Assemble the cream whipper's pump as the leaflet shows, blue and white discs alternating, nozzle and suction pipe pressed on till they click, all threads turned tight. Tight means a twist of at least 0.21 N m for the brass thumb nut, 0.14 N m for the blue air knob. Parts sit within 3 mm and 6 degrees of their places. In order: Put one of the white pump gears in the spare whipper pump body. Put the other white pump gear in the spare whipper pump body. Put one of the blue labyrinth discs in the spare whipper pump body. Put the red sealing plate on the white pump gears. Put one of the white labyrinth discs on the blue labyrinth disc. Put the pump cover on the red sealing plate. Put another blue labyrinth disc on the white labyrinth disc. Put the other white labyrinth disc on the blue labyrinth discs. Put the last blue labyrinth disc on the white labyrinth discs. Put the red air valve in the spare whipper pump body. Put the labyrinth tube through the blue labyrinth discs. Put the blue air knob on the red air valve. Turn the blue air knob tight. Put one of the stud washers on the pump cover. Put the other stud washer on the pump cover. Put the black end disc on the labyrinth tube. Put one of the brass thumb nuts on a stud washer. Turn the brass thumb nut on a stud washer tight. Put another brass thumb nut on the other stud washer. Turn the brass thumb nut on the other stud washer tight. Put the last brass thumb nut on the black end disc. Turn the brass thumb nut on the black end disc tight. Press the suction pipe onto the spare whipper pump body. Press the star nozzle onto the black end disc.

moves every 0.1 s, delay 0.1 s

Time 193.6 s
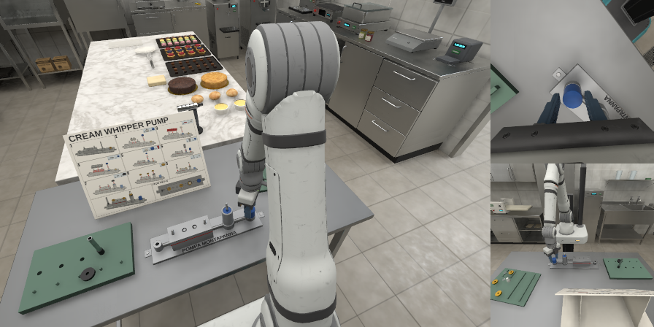C543 R508666370500600500487500401042e518527322

R500499500500443500500
R500499500500443500500
R500500500500443500500
R500500500500443500500
R500500500500445500500
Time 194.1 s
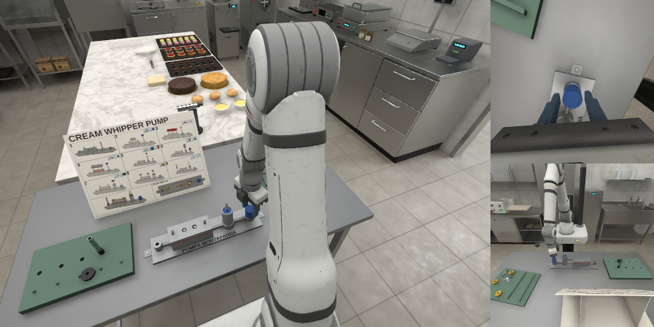C543 R508666370500600500578500437042e518528322

R500499500501455500500
R500500500501467500484
R500500499500480500500
R500500499500490500500
hold
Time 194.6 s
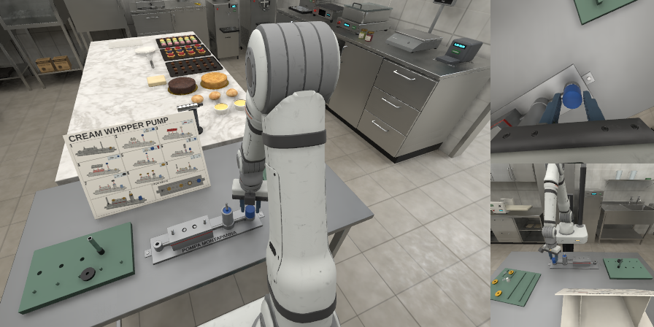C543 R508666369500600500600500495033e518527322

hold
R500500500499500500492
hold
hold
hold
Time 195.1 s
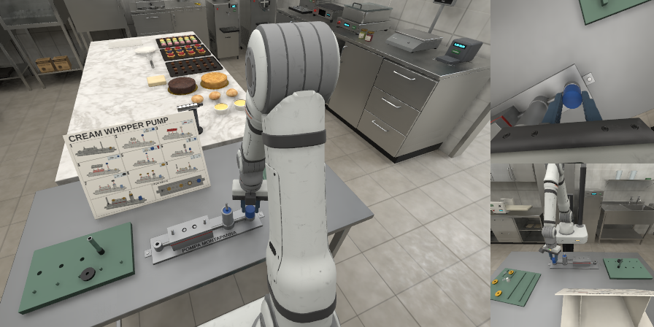C543 R508666370500600500600500497033e518527322

hold
hold
R500501500
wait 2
R500501500500514500500
R500501500500529500500
R500501500500543500500
R500501500500552500500
R500501500500557500500
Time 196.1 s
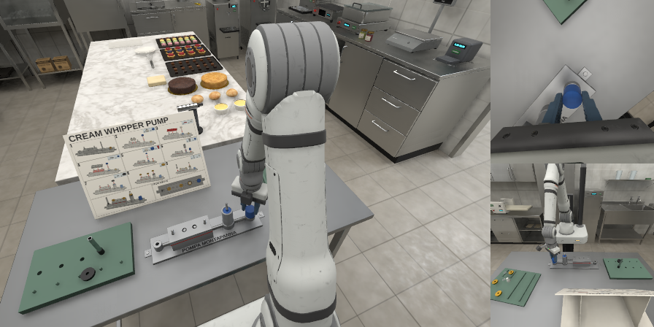C543 R508666370500600500583500445033e518527322

R500501500500559500500
R500501500500559500500
R500501500500558500500
R500501500500558500500
R500501500500558500500
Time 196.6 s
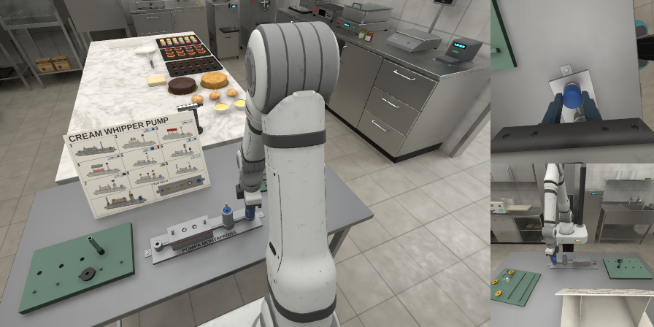C543 R508666370500600500495500400033e517527322

R500501500500558500500
R500501500500558500500
R500501500500558500500
R500501500500558500500
R500501500500558500500
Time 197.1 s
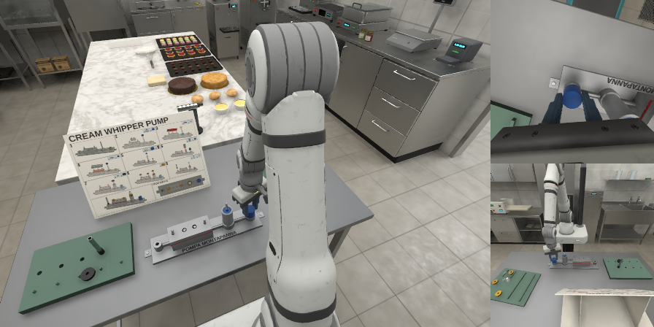C543 R508666369500600500412500452033e517528322

R500501500500559500500
R500501500500559500500
R500501500500556500500
R500501500500547500500
R500501500501536500500
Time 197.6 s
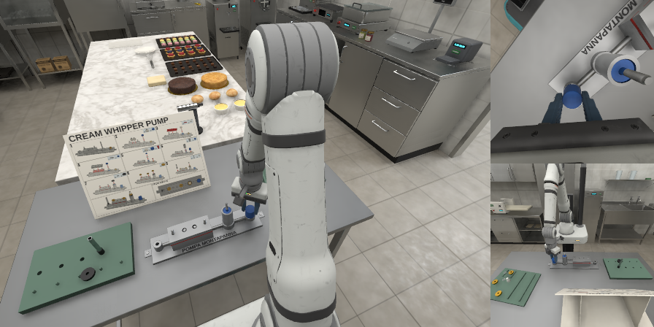C543 R508667369500600500411500546033e517528323

R500501500501526500500
R500501500500521500500
R500501500500519500500
R500501500500519500500
R500501500500518500500
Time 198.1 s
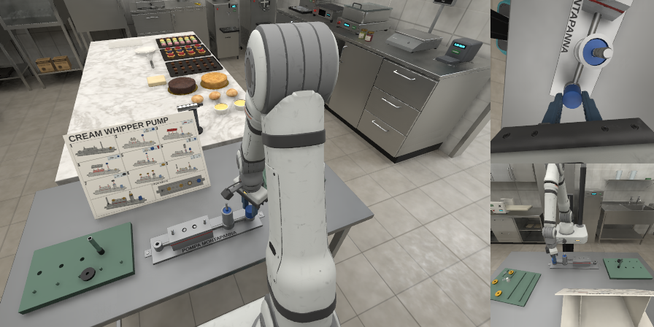C543 R508667369500600500436500577033e517528323

R500501500500518500500
R500501500500519500500
R500501500500518500500
R500501500500514500500
R500500500500499500500
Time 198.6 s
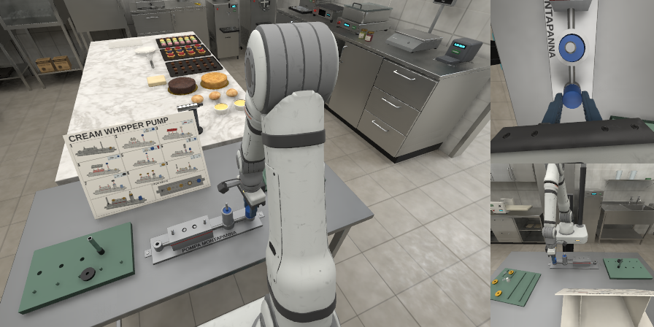C543 R508667369500600500461500592033e517528323

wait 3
R500500500500500500500
hold
R500500500500503500500
R500500500500507500500
R500500500500507500500
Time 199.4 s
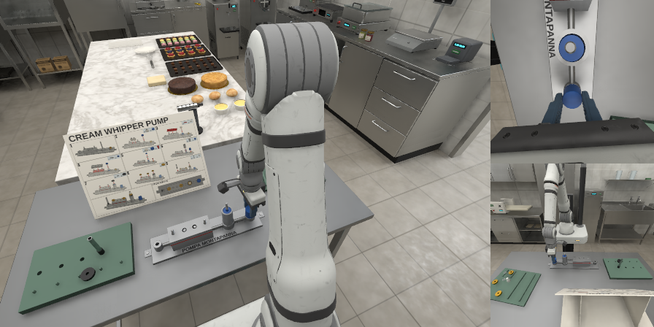C543 R508667369500600500459500591033e517528322

hold
R500500500500502500500
hold
R500500500500501500510
hold
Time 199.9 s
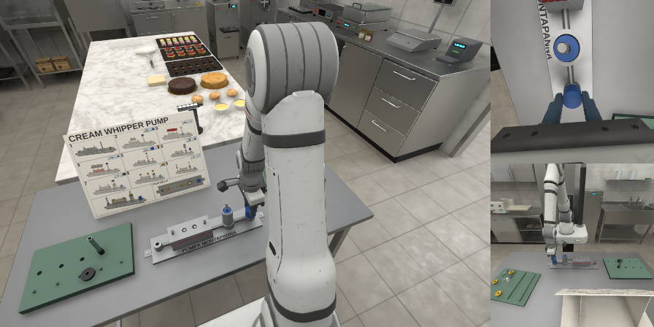C543 R508667369500600500463500593033e517528322

hold
hold
hold
hold
R500490500
R501480501500499500485
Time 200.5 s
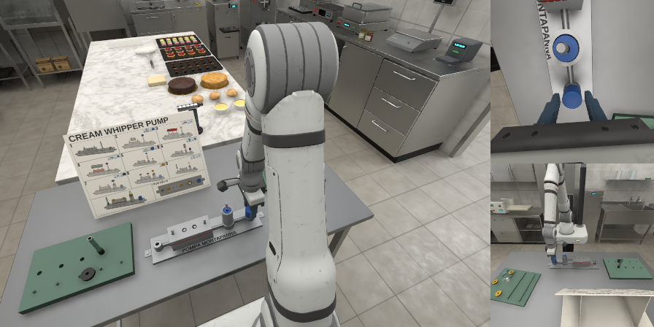C543 R508665369500600500464501593043e518527321

R508480508500496500500
R515487516500493500500
R515494517500487500500
R511498512500483500500
R509499508500481500500
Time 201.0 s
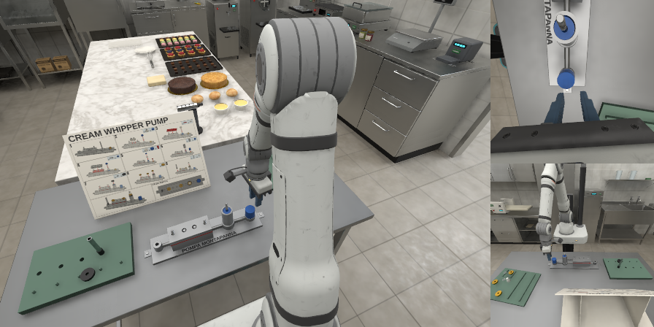C543 R513659375500600500448500586028e521526319

R509500509500481500500
R510500511500480500500
R510500511500480500500
R510500511500481500500
R511501512500481499500
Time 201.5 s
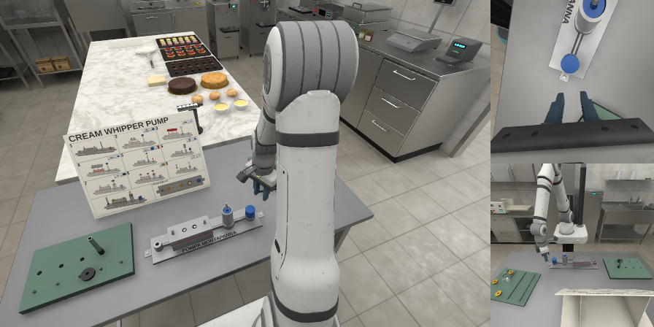C543 R518659381500600500422500562028e523527323

R512501513501481499500
R513500513501481500500
R513500513500481500500
R513501514500480500500
R513501514500480500500
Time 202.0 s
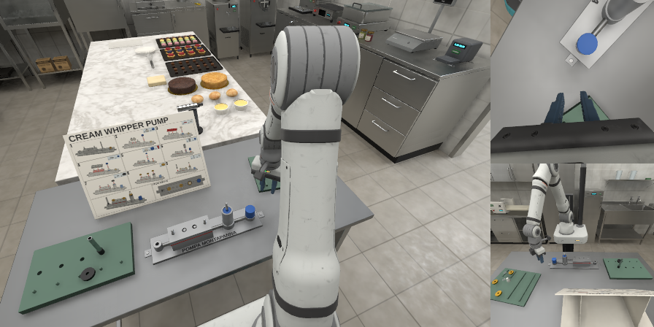C543 R525660388500600500405500531028e526530327

R513501514500481500500
R513501514500481500500
R513501514500481500500
R513500514500481500500
R513501513500480499500
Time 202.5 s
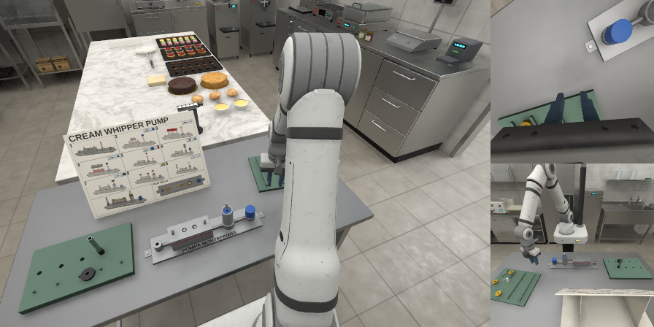C543 R532660395500600500400500497028e529533332

R513501514500480499500
R513501514500481500500
R513500514500481500500
R513500514501481500500
R513501513500481500500
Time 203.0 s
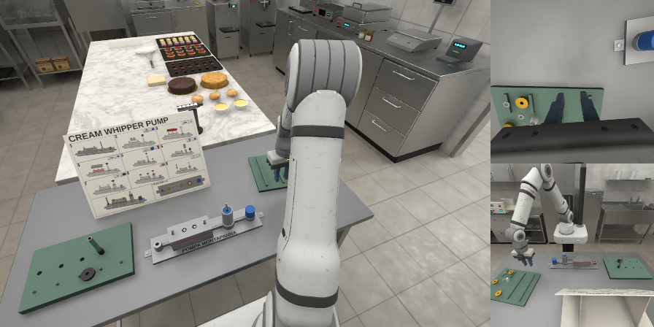C543 R538661402500600500407500462028e532536336

R513501514500480500500
R513501514500480500500
R513501514500481500500
R513501514500481500500
R513501514501481500500
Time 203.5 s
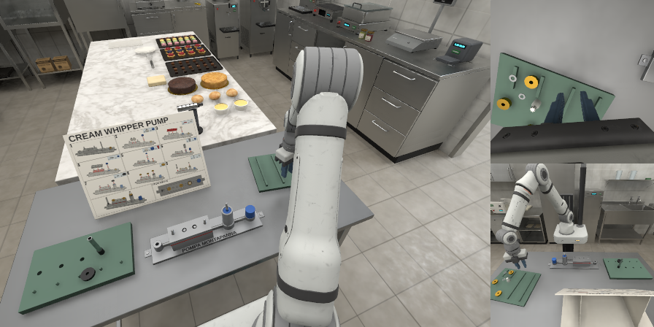C543 R545661410500600500426500433028e536540341

R513501514501481500500
R513500513500481500500
R513501513500480499500
R513501514500480499500
R513501513500481500500
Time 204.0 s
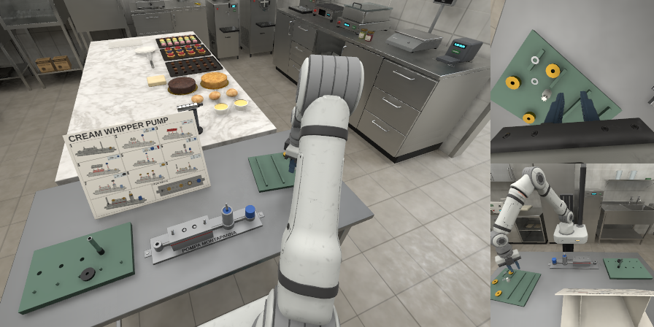C543 R552662417500600500454500411028e539545345

R512501513500481500500
R511501512500481500500
R510502511500481500500
R510502510501481500500
R510502509500480500500
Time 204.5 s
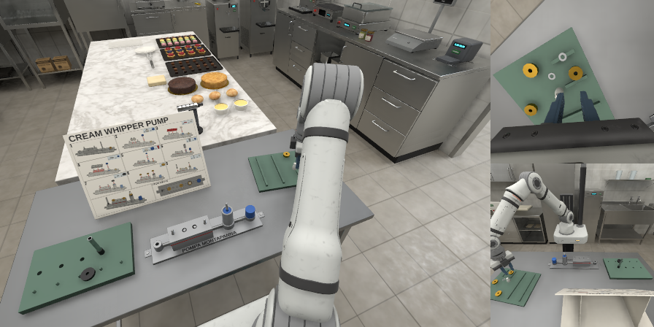C543 R558663423500600500487500401028e542549349

R509501509500480500500
R508502510500481500500
R510505512500484500500
R513508514500488500500
R512513512501493500500
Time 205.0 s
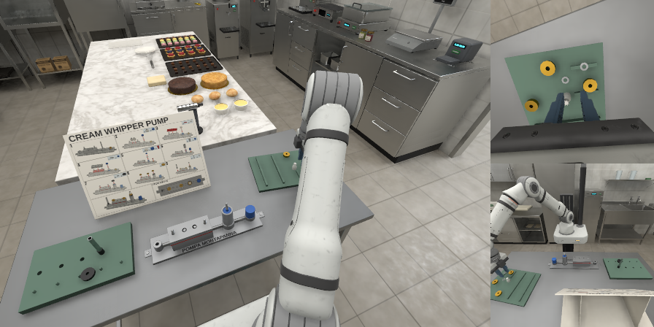C543 R563665429500600499518499402028e545555353

R508516508
R504511503
R501504501
hold
hold
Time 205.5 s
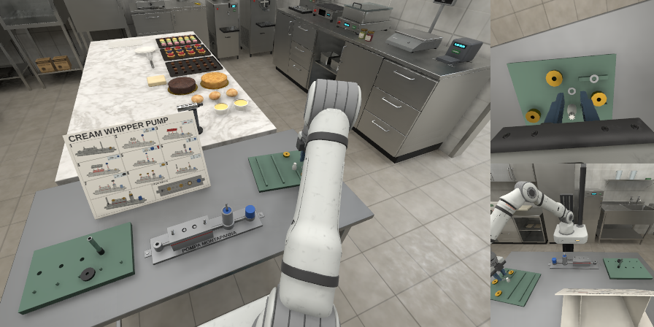C543 R565670431500600500520500402028e547559355

hold
R500500500
R500502500
R501504500
R501505500
R501505500
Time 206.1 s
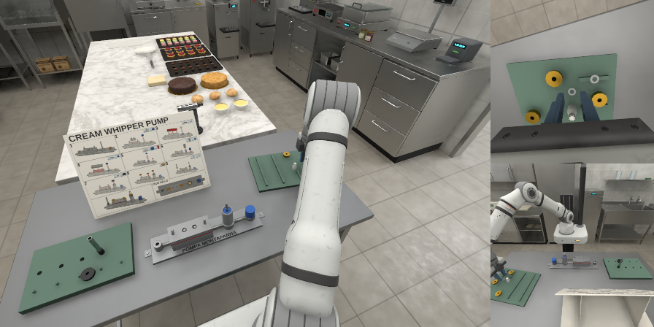C543 R565671431500600500520500402028e547559356

R501505500
R501505501
R500506501
R500506500
R500505500
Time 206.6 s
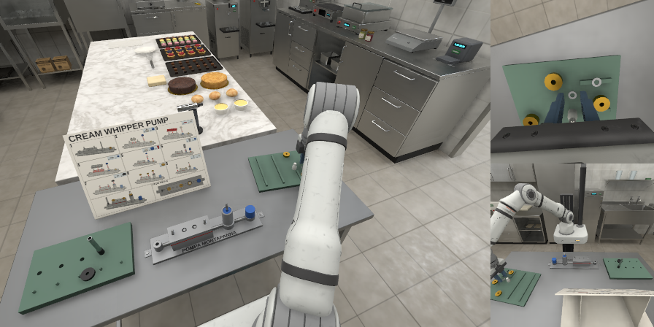C543 R566674431500600500520500402028e547561357

R500505500
R500505500
R500505500
R500500500
hold
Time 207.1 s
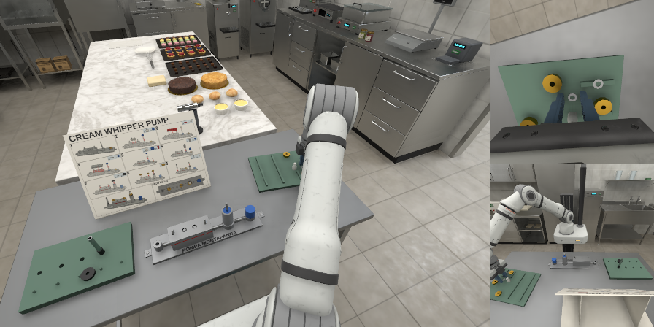C543 R566676431500600500520500402028e548562358

hold
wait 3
R500500500500500500483
hold
R500500500
hold
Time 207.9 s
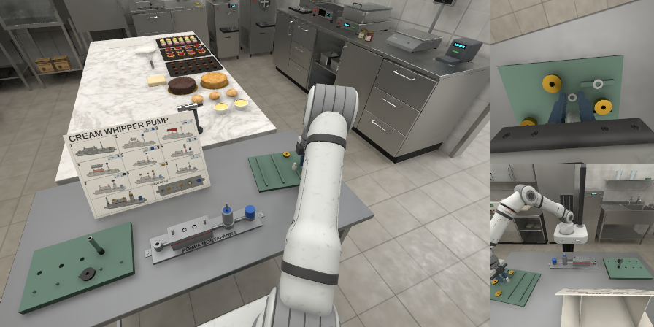C543 R566676431500600500520500402014e548562357

hold
R500500500500500500496
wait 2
R500494499
R499486499
R493472495
R486464489500501500500
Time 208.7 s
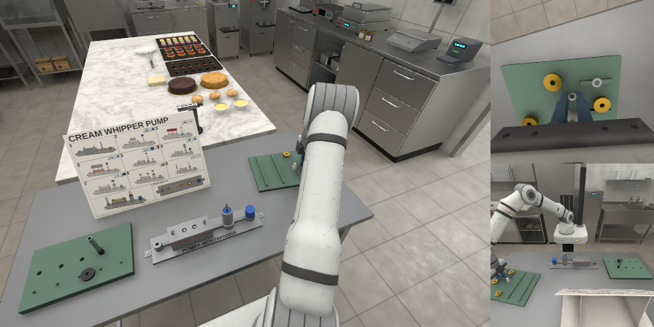C543 R565672431500600500520500402014e547559355

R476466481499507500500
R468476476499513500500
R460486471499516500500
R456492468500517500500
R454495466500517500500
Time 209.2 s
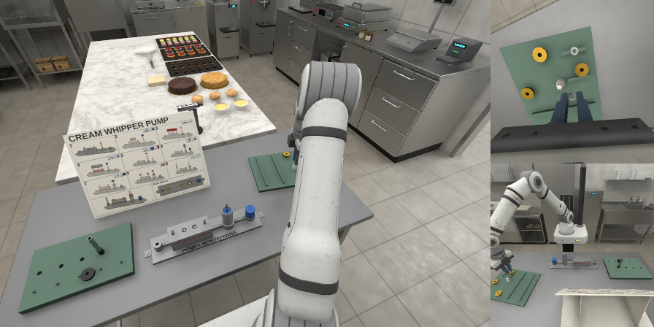C543 R550659420500600500502500400014e537543344

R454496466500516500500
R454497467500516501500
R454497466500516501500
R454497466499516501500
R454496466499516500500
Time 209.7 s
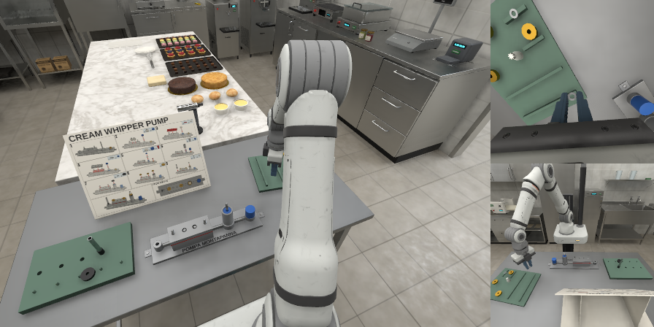C543 R526657402500600501473501404014e525533332

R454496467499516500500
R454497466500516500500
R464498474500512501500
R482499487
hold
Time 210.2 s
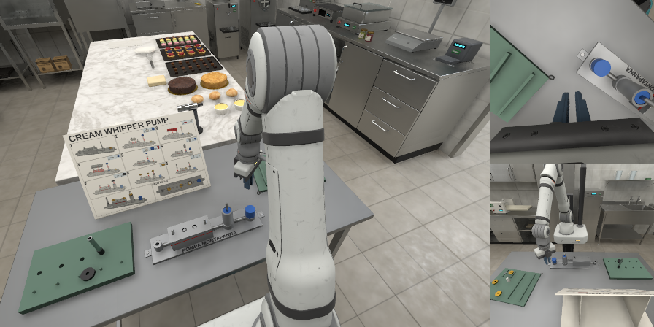C543 R505655387501600500450501414010e517528324

hold
R501501501500504500516
R502502501500509500500
R503504503500514500500
R504505504500517500500
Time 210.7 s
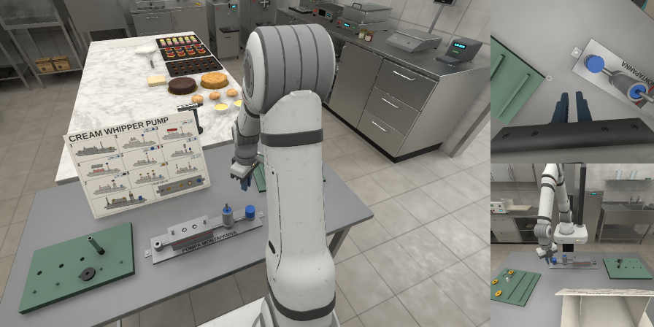C543 R505656387500600500443500418022e517529325

R504505504500519500500
R504504504500519500500
R504504504500519500500
R504505504500519500500
R504505504500519500500
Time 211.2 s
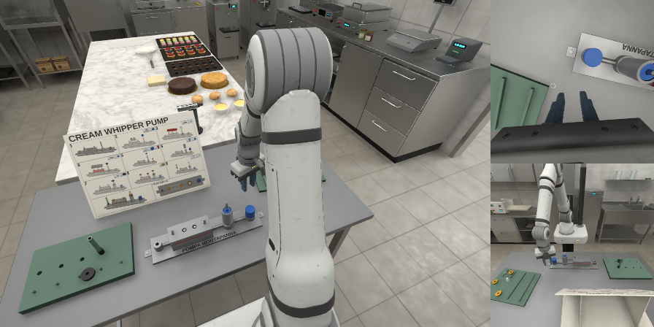C543 R507659389500600500419500442026e518530328

R504505503500519500500
R504504503500519500500
R504504503500519500500
R504504504500519500500
R503504503500519500500
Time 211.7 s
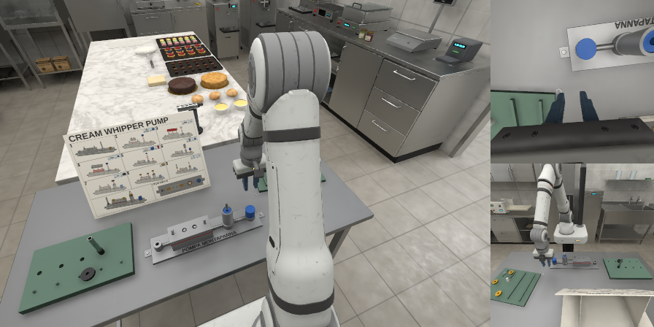C543 R509661391500600500404500473026e518532330

R503504503500519500500
R503504503501519500500
R504504503501519500500
R503504502500519500500
R503503503500519500500
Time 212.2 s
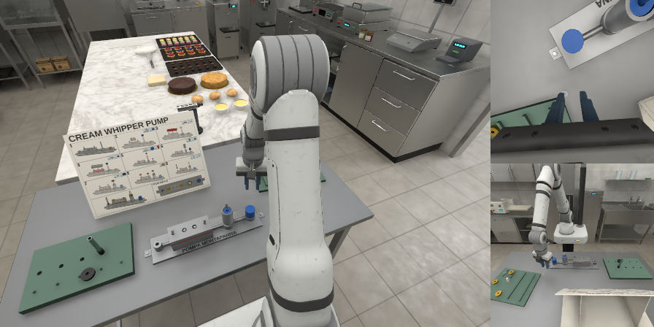C543 R511663392500600500400500508026e519533332

R503503503500519500500
R503504502500519500500
R502504502500519500500
R502503503500519500500
R503503503500518500500
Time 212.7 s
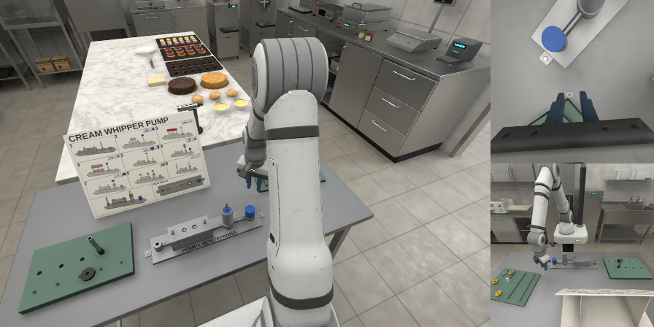C543 R512665394500600500409500541026e519535334

R505507504500516500500
R507511506500513500500
R508515507500508500500
R507516506
R504511503
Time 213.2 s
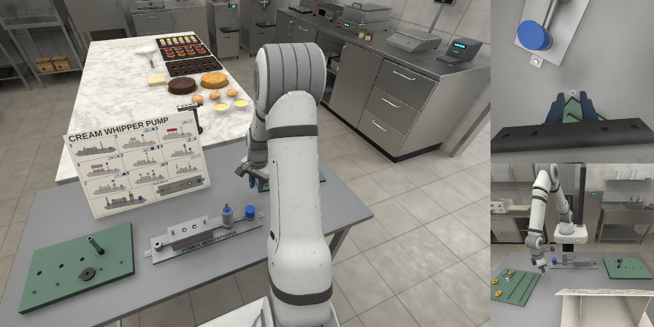C543 R515671396500600500421500561026e521539340

hold
R500500500
hold
hold
R499502500
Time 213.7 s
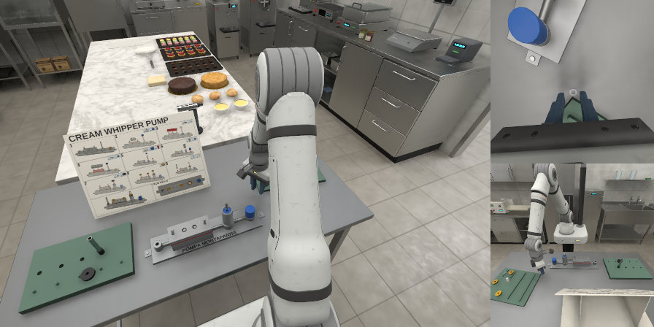C543 R516673397500600500421500561026e521540340

R499504500
R499505500
R499505501
R499505500
R500505500
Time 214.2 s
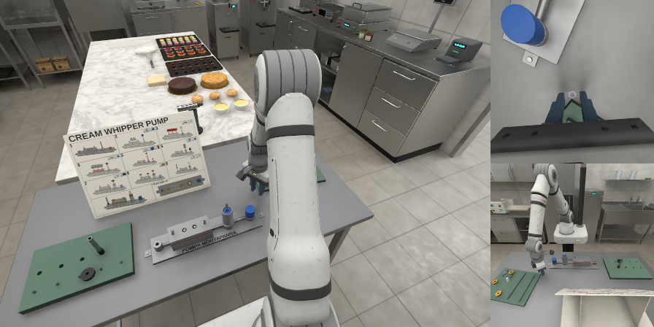C543 R515675397500600500420500561026e521541342

R500505500
R500505500
R500506500
R500506500
R500505500
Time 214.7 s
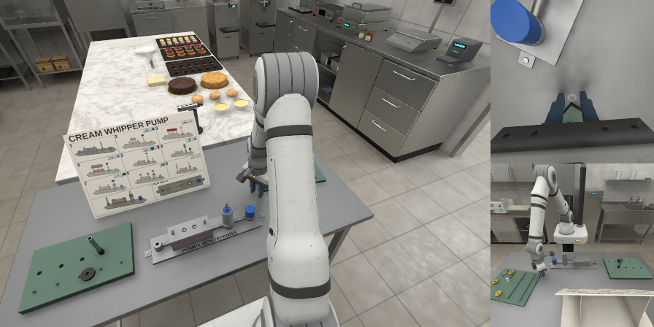C543 R515678397500600500420500561026e520543344

R500504500
R500500500
hold
hold
hold
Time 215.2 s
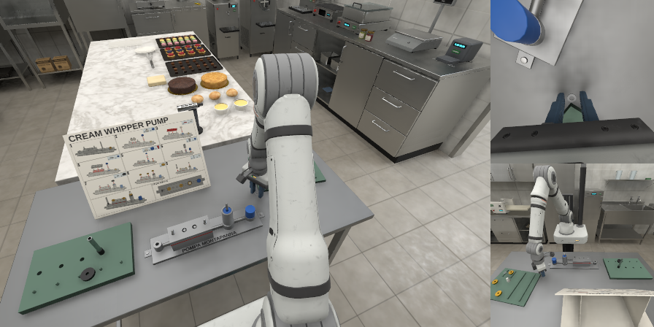C543 R515678397500600500420500561026e520543344

hold
hold
R500500499500499500485
hold
hold
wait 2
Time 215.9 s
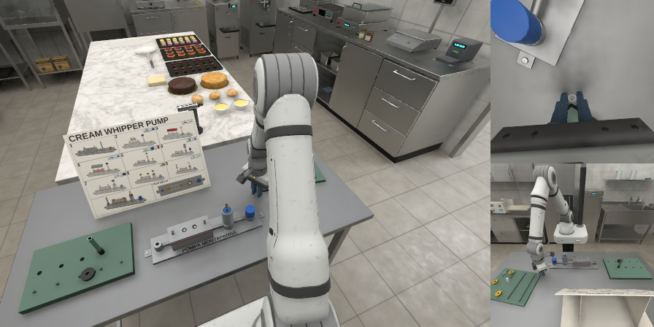C543 R515678397500600500420500560014e520543344

R500500500500500500496
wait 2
R500491500
R498482499
R486478494500497500500
R472479487500493500500
R463483484500488500500
